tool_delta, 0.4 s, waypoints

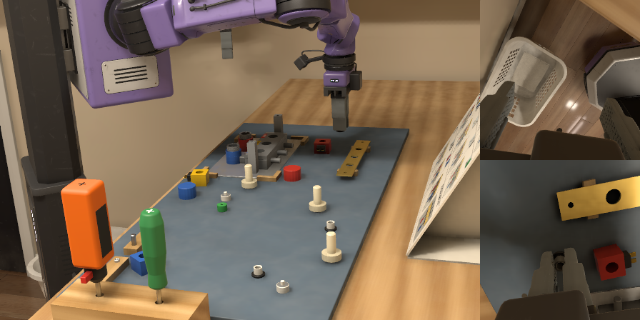R 185 499 1594, 0 100 0, -33 0 -94, 12. L -63 422 2083, 0 100 0, 2 0 -100, 94. Base. Camera 558, -2 34 94, 100 7 0

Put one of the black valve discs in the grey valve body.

R424537435500500500488 L500500500 B500500500
